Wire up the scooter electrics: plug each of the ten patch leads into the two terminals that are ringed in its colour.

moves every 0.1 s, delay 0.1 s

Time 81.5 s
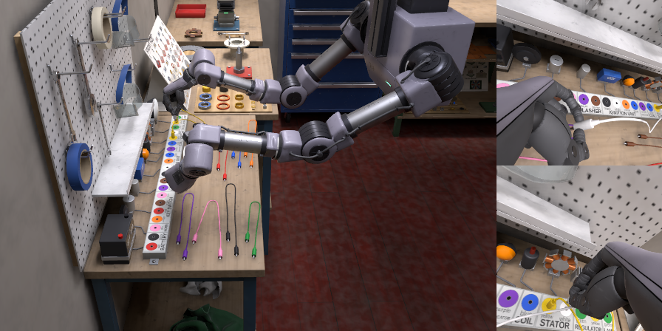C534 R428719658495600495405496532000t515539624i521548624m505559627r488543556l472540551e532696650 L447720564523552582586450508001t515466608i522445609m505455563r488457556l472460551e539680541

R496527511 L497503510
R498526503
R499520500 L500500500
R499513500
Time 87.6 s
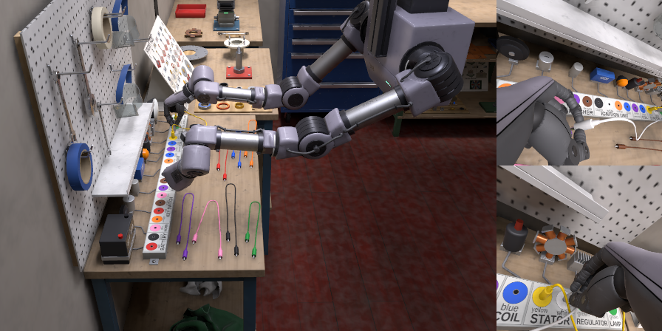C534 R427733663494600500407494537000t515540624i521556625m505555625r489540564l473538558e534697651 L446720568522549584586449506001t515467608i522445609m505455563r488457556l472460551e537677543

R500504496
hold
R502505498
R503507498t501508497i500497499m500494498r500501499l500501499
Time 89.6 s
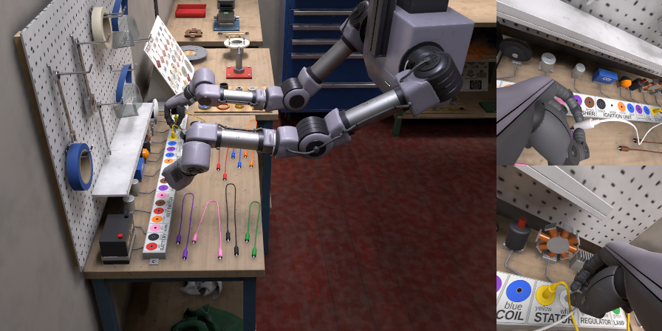C534 R427735662493600500407493537000t516541623i521557625m505554625r488541560l473539554e535699651 L446720568521553582585449511001t515466607i522445610m505455563r488457556l472460551e538679545

R500498500t499488501i501508501m500511500r500499505l500499504 L502500500492495499500
R500497500t499487501i501508500m500512500l500499503 L501500500494497499500t501494498
R500493501t499489501 L500500500
R500487500t499492500m500503500 L500500500
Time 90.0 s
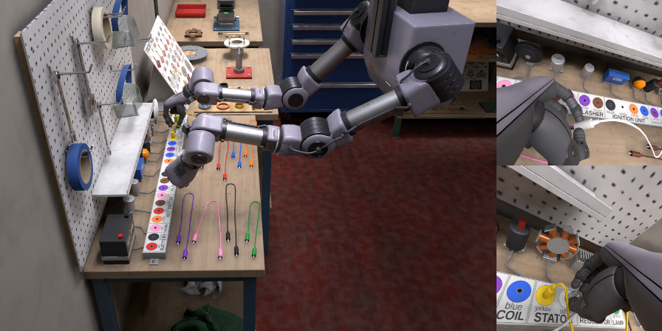C534 R427734662494600500407495537016t516532624i522564626m505563625r489540565l473538559e534697651 L446721568516562577583450523001t515466607i522444610m505455563r488457556l472460551e540682549

R500481495499498500500
R502478488497495500500m500499500
R504479476493491500500t500502500m500499500
R506481465490487500500t500503500
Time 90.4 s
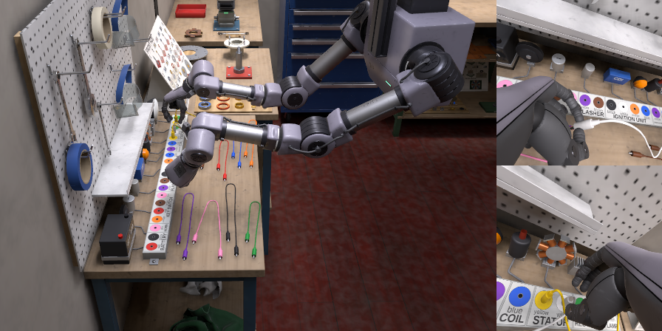C534 R428727660494600498406495534026t515525624i522566625m505566625r489540566l473537559e533697650 L446721568516562576583450524001t515466607i522445610m505455563r488457556l472460551e540681550

R507483454487482501500
R508484447485480501500t500502500
R509485445484479501500
R508485445484479500500 Lt502495499i500507496
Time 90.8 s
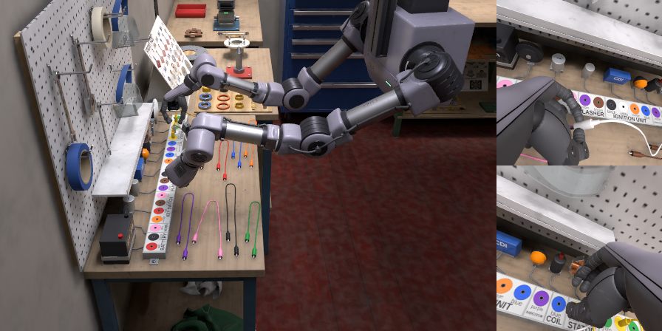C534 R431719639496597478400498509023t515528624i522566625m505565625r489540566l473537559e534698647 L446721568516562576583449524001t515466607i522445610m505455563r488457556l472460551e540681549

R508486444484478500500
R507487443483478501500
R507488444483478501500
R508489443483478500500
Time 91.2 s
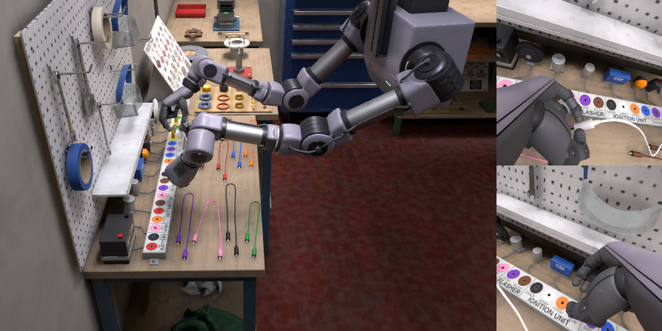C534 R434714619504591460401497483022t515528624i522566625m505565625r489540566l473537559e533696644 L446721568516562576583450524001t515466608i522445610m505455563r488457556l472460551e540681549

R507489444484479500500
R507490443484479501500
R506490447485480501500
R505492453486483500500
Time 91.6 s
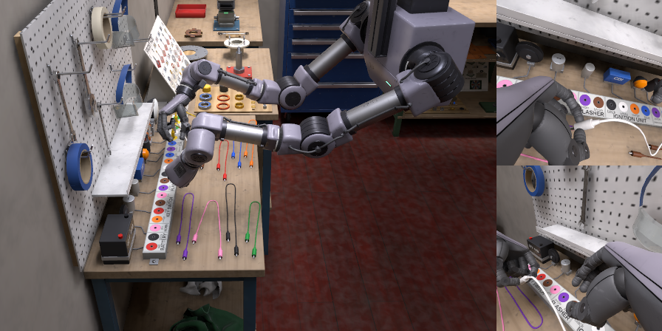C534 R437709595518581444411489456022t515528624i522566625m505565625r489540566l473537559e529691639 L446721568516562576583450524001t515466608i522445610m505455563r488457556l472460551e540681549

R504494464489487500500
R503497477493492500500
R501499489497496500500
R500500496
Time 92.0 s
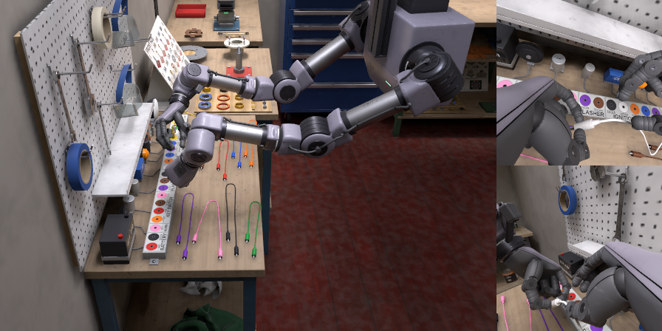C534 R440706578530571437422480441022t515528624i522566625m505565625r489540566l473537559e523683635 L446721568516562576583450524001t515466608i522445610m505455563r488457556l472460551e540681549

hold
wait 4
L500500501
hold
hold
